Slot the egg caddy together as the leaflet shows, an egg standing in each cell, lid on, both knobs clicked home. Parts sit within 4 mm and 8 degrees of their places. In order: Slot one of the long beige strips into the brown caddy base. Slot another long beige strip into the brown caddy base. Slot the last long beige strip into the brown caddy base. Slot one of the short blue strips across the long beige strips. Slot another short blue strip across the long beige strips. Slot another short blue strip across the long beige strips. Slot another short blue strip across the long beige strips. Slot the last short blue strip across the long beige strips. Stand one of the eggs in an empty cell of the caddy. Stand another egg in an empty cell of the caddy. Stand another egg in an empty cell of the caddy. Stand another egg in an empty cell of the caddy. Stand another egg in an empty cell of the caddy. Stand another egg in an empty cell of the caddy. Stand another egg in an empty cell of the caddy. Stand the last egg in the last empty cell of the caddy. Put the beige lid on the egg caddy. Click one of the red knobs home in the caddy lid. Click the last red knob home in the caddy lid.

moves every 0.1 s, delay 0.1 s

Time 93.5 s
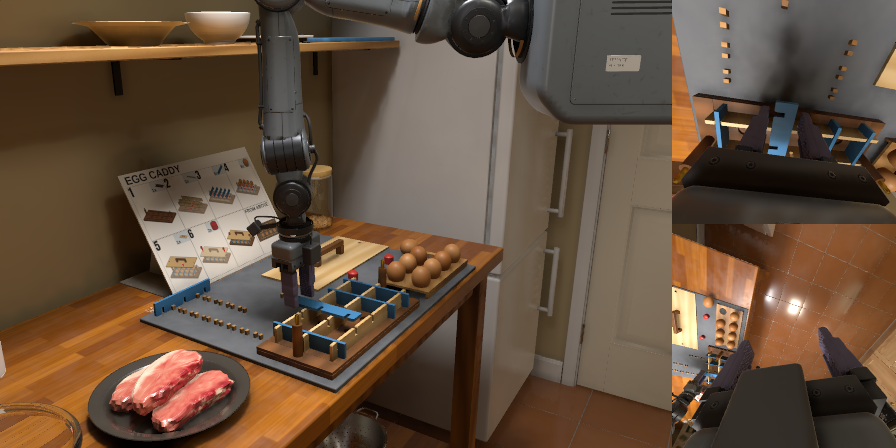C517 R634527605500600500600500494094e685418557 L483619520501600502555498584042e477474524

L523500484
L523501485
L519502488
L511503493
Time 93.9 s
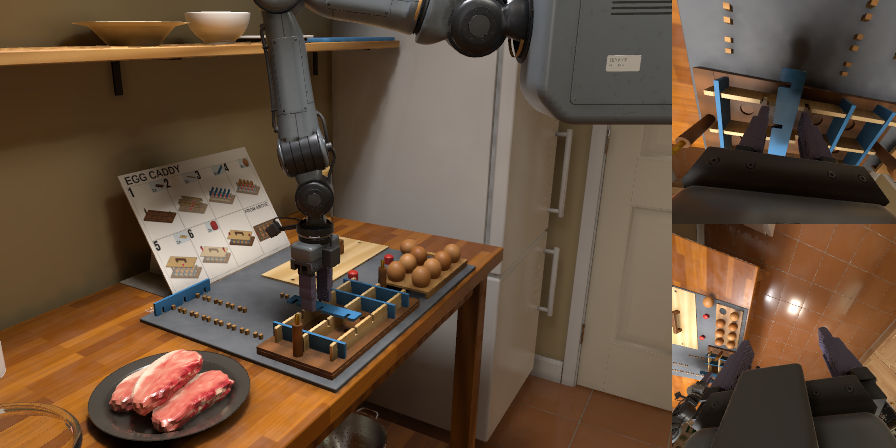C517 R634527605500600500600500494094e685418557 L493620514500600500555500584042e477476524

L504504497
L501503500
hold
hold
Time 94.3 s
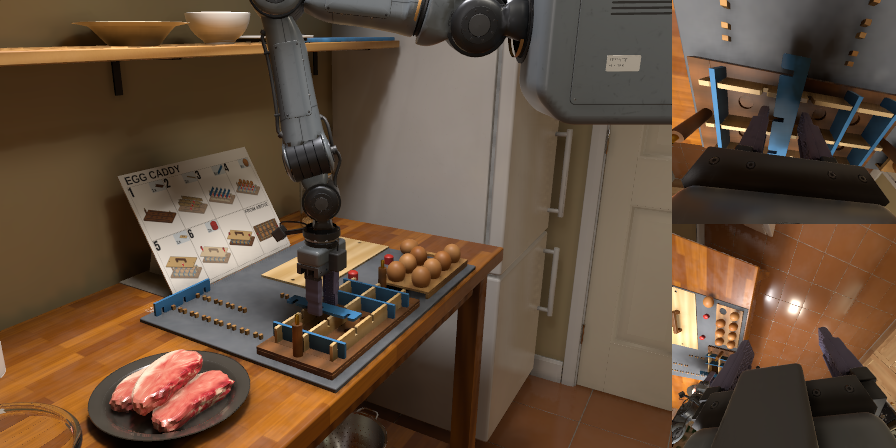C517 R634527605500600500600500494094e685418557 L494621513500600500555500584042e476478524

L500500500500500500460
L500500500500500500460
L500500500500500500460
hold
L500500500500500500462
hold
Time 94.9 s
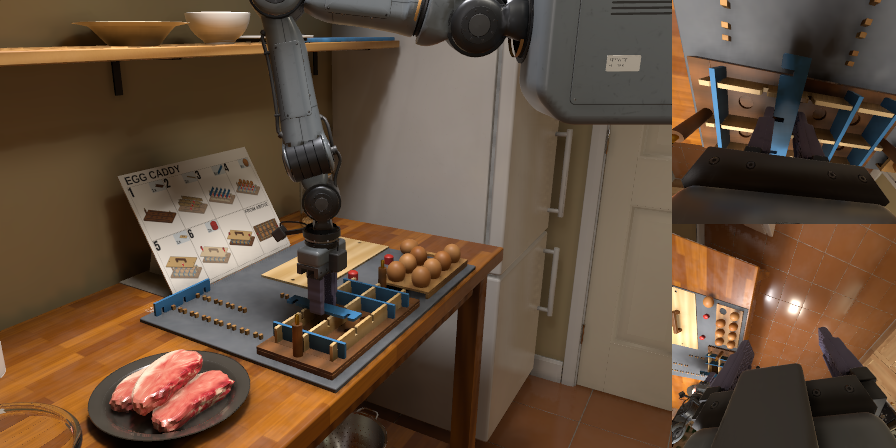C517 R634527605500600500600500494094e685418557 L494621513500600500555500584029e476478524

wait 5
L500493500
L500486500
L500480500
L501478502e505475495
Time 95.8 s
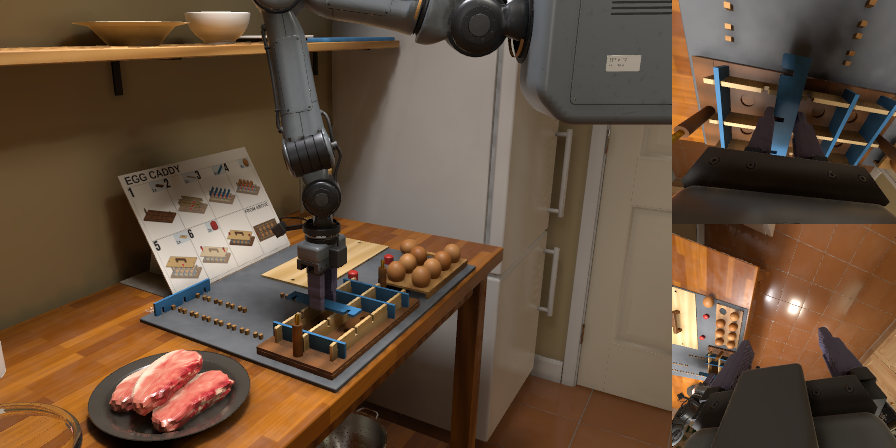C517 R634527605500600500600500494094e685418557 L494617513500600500555500584028e477472524

L504476511504500497500
L509474521509500493500
L512469528511501490500
L514465533513502488500
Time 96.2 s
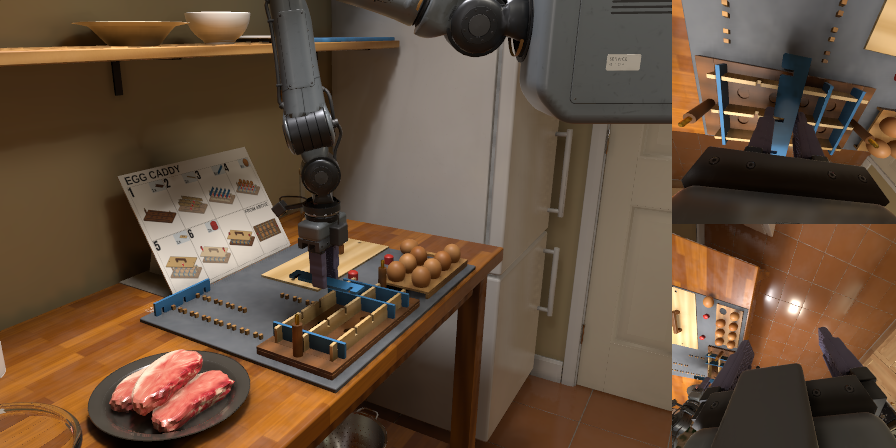C517 R634527605500600500600500494094e685417558 L497605519507599508555489583028e481460522

L515464536514502488500
L515465535514502488500
L515466535515501487500
L515466535515501487500
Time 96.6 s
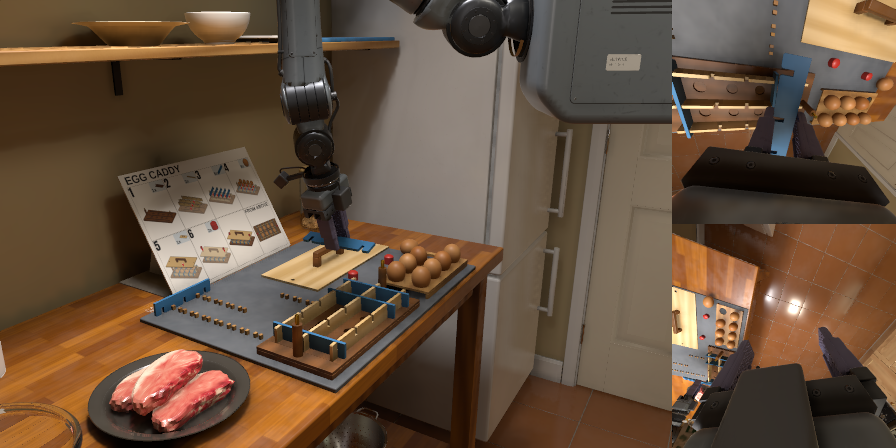C517 R634527605500600500600500494094e685417558 L502592532522594525553467578028e486450520

L516467535514502488500
L515468535514502488500
L514469535514501488500
L514469534514501488500
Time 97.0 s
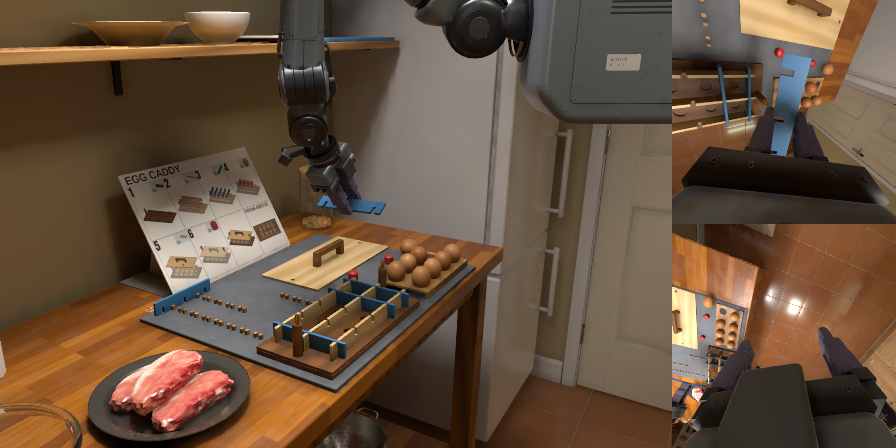C517 R634527605500600500600500494094e685417558 L509575549541579545545439565028e490443514

L515470534514502488500
L514471534514502488500
L514472533514501488500
L514472533514501488500
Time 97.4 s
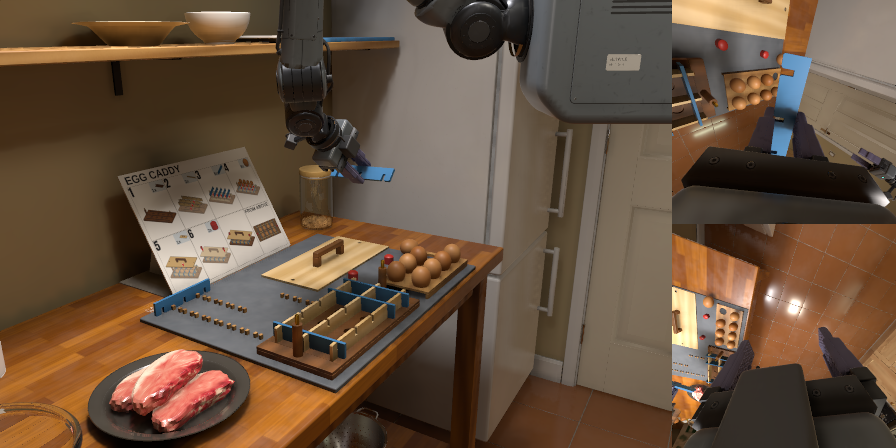C517 R634527605500600500600500494094e685417558 L515564563553562557536422551028e490444510

L514473533514502488500
L514475533514502488500
L513476533514501488500
L513476532514501488500
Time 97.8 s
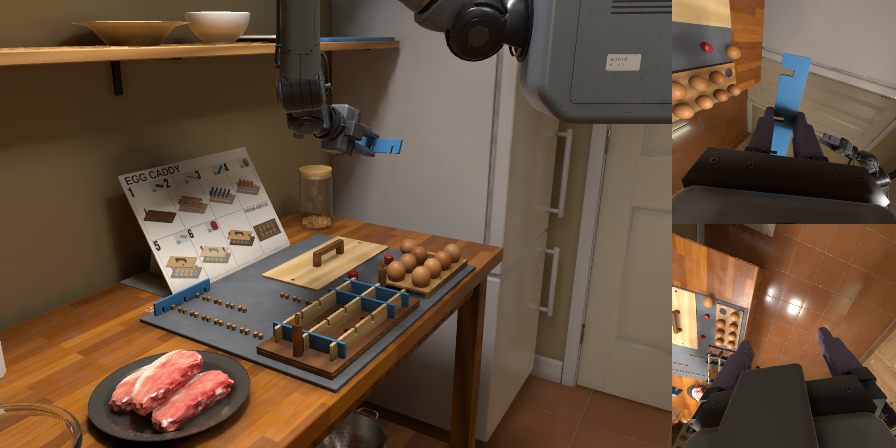C517 R634527605500600500600500494094e685417558 L522550579565535567519407530028e486454505

L513476532514501488500
L513478532514501488500
L513479532514502488500
L512480531514501488500
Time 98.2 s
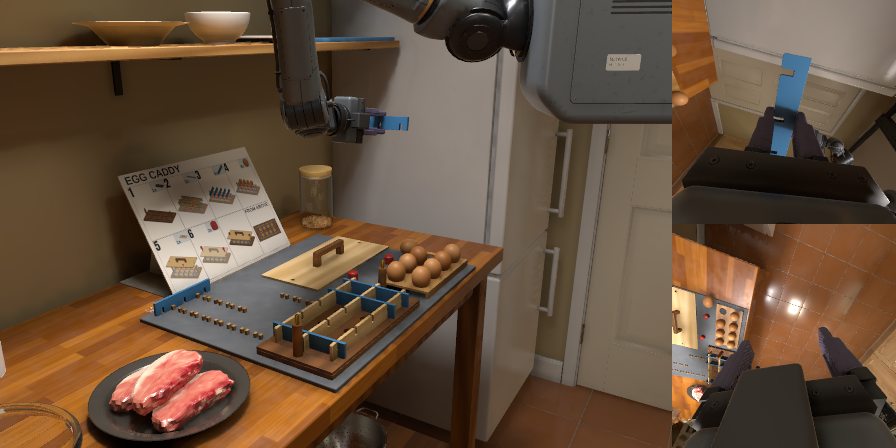C517 R634527605500600500600500494094e685417558 L528540593571508570502400509028e480468508

L512480531514501488500
L512482531514501488500
L512483531514501488500
L511485529513501488500
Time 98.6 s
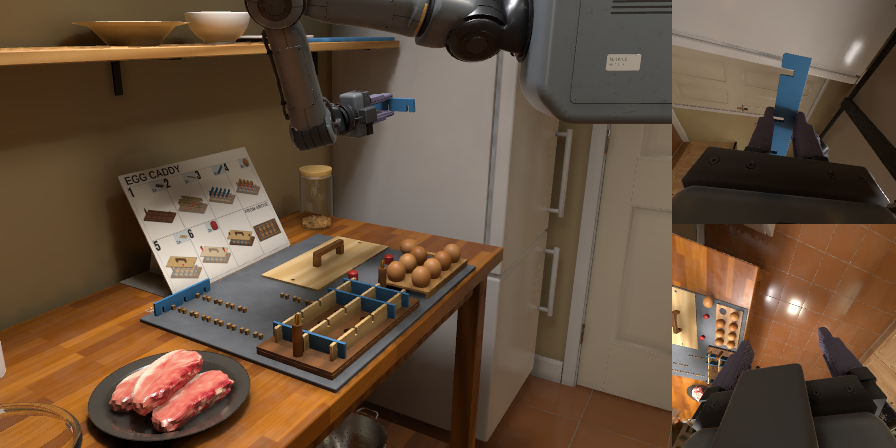C517 R634527605500600500600500494094e685417558 L532533606572484568486401491028e476480515

L509488524511501490500
L506492517508500493500
L503495508504500497500
L501498502501500499500
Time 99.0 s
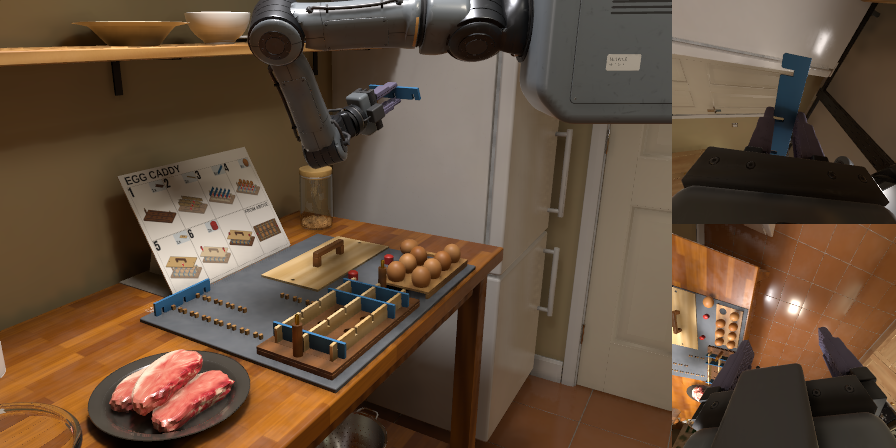C517 R634527605500600500600500494094e685417558 L536527616569462562472407475028e476494528

hold
hold
L500501500500500500510
L500501500500500500507
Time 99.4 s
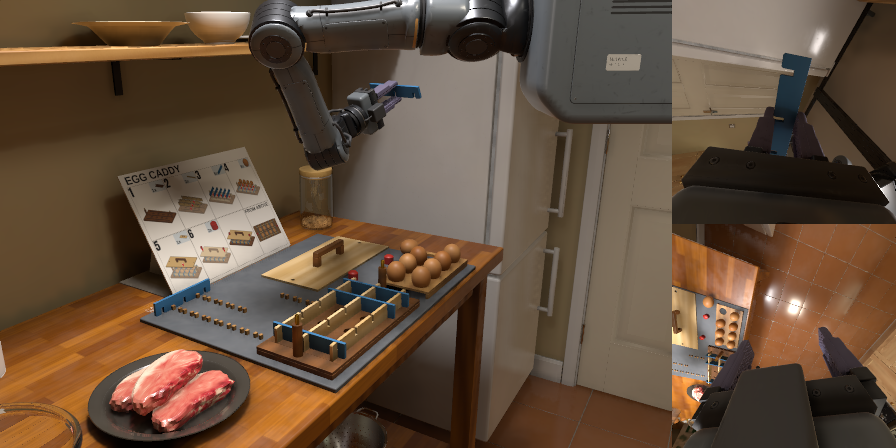C517 R634527605500600500600500494094e685417558 L536527617568461562471408474028e476495528

L500500500
hold
hold
hold
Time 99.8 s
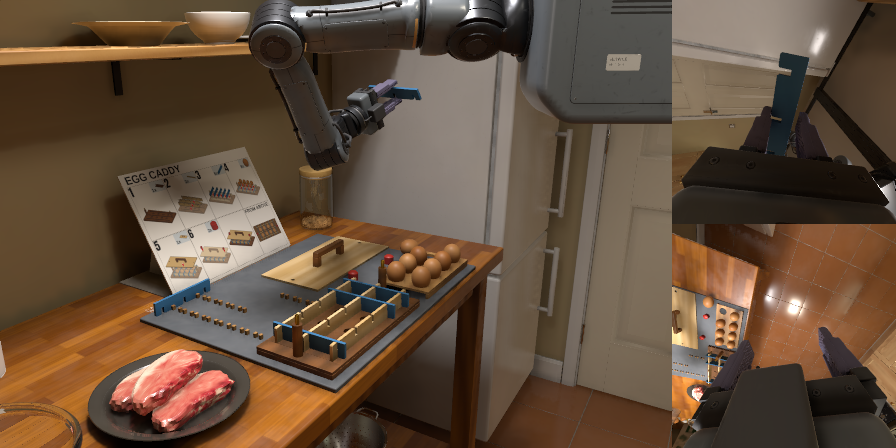C517 R634527605500600500600500494094e685417558 L536527617568461562471408474036e476495528

hold
hold
hold
hold
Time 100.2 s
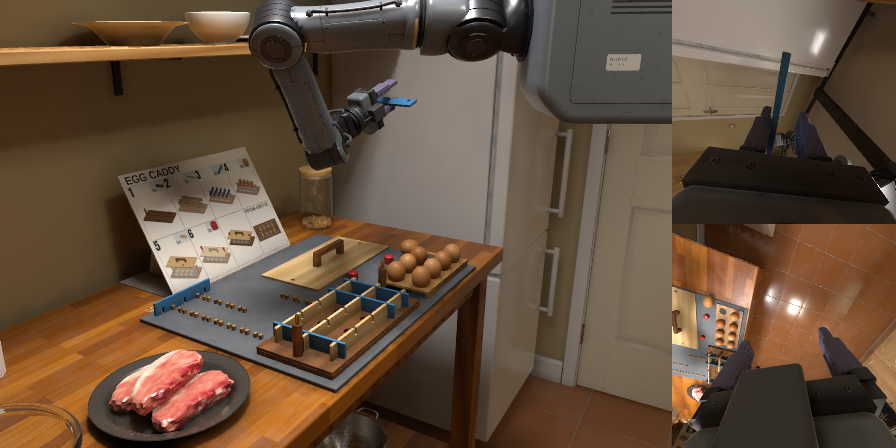C517 R634527605500600500600500494094e685417558 L536527617568461562471408474036e476495528

L500500500500500500464
hold
hold
hold
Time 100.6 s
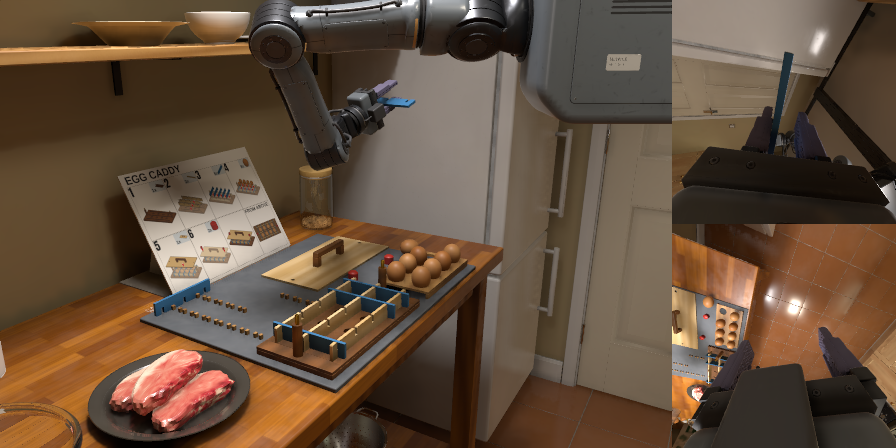C517 R634527605500600500600500494094e685417558 L536527617568461562471408474026e476495528

hold
hold
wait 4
L498504490496500504500
L496509480492499507500
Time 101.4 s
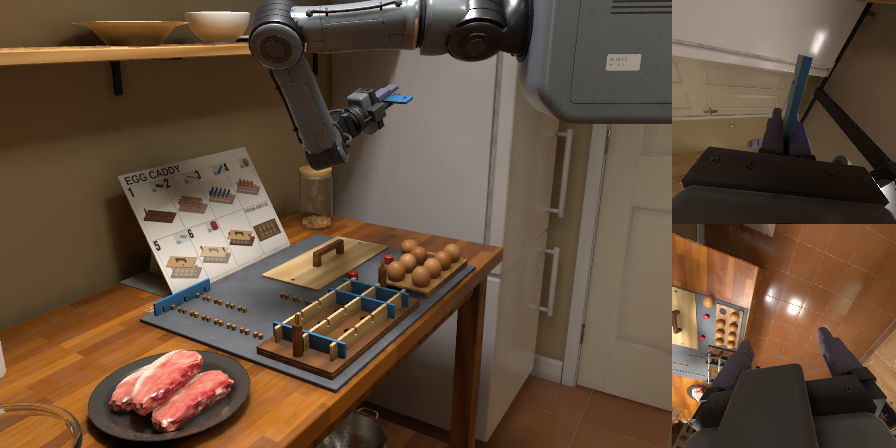C517 R634527605500600500600500494094e685417558 L536527617568461562471408474010e476495528

L493513472488499510500
L493516468487499511500e504463463
L492517466486499512500
L493518466486499512500
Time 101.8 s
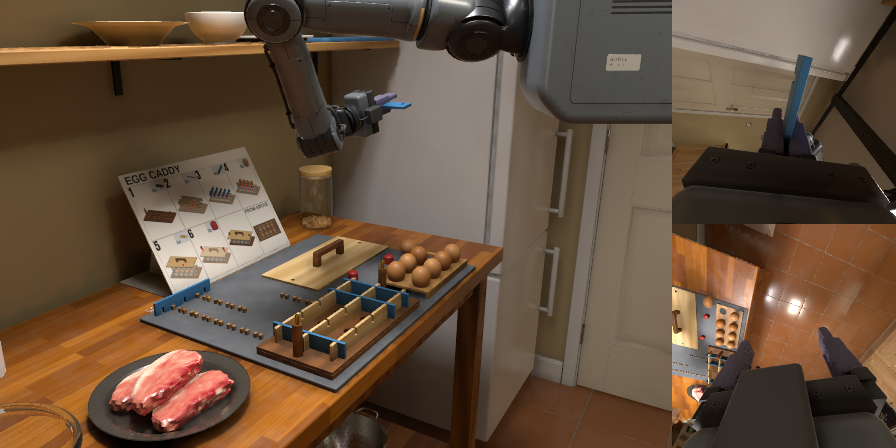C517 R634527605500600500600500494094e685417558 L534532605571481568485402489010e476482515

L492519467486500512500
L492521466486500512500
L491522466486499512500
L491523466486499512500
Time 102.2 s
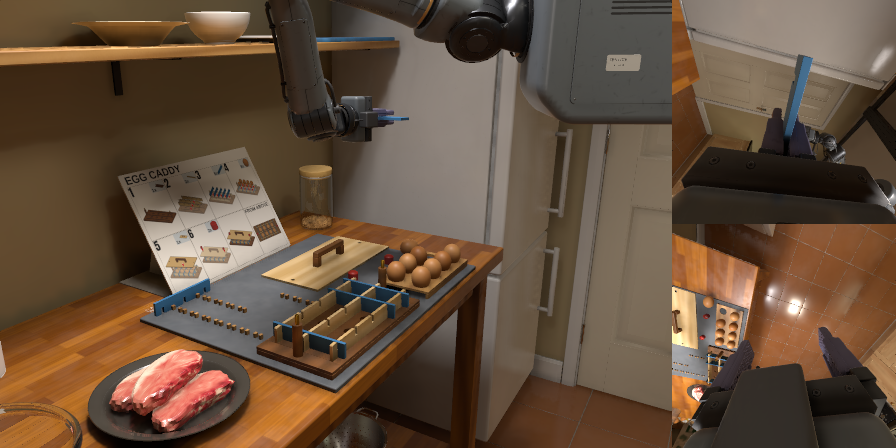C517 R634527605500600500600500494094e686417557 L530541590571509570502401510010e481465506

L491523465486499511500
L491524465486499511500
L491525465486499512500
L491526465486499512500
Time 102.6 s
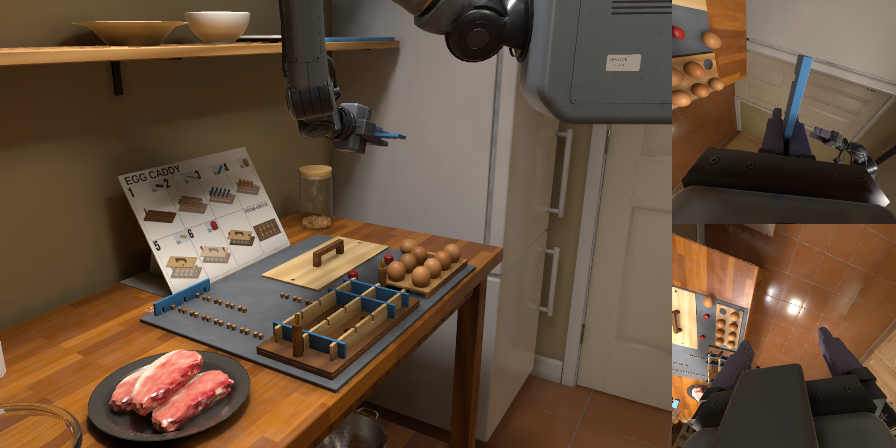C517 R634527605500600500600500494094e685417557 L527551575565535567519407531010e487451505

L490527464486499512500
L490528464486499512500
L490529464486499512500
L490530464486499511500
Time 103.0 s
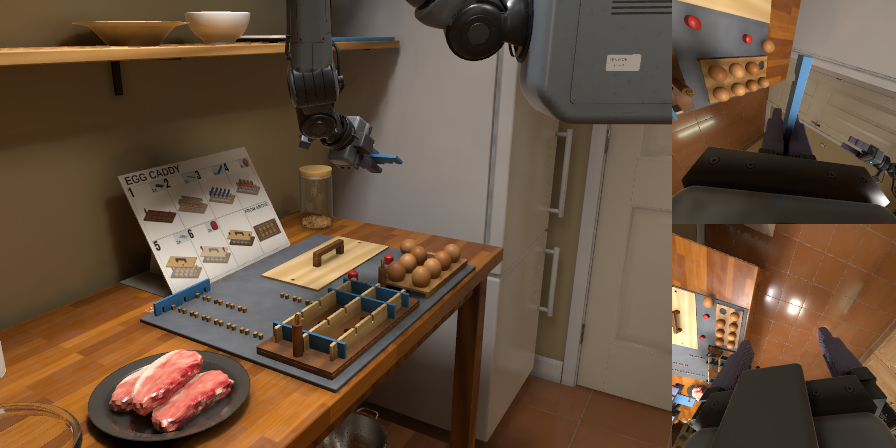C517 R634527605500600500600500494094e685417557 L522565557554562556536422552010e491443510

L490530464485499511500
L490531464485499512500
L489532463486499512500
L490533462486498512500
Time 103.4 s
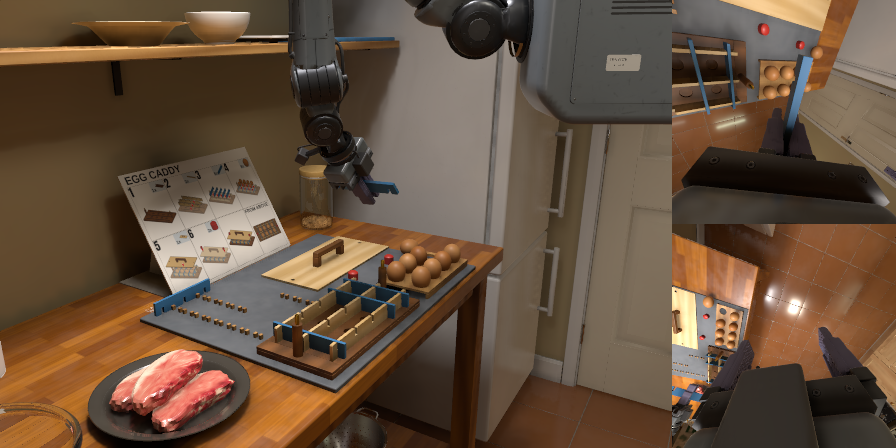C517 R634527605500600500600500494094e685417557 L517578541541581541546443568010e489445515

L489533462486498512500
L489533463486499512500
L489534463486499512500
L489536463486499512500
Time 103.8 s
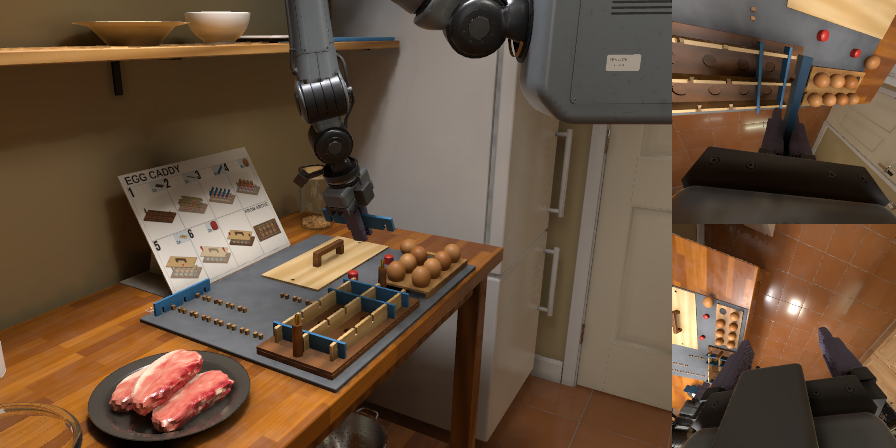C517 R634527605500600500600500494094e685417557 L513591527526593526552464577010e485452518

L489536462485499512500
L489535463486498512500
L492529471489499510500
L494523479492499507500
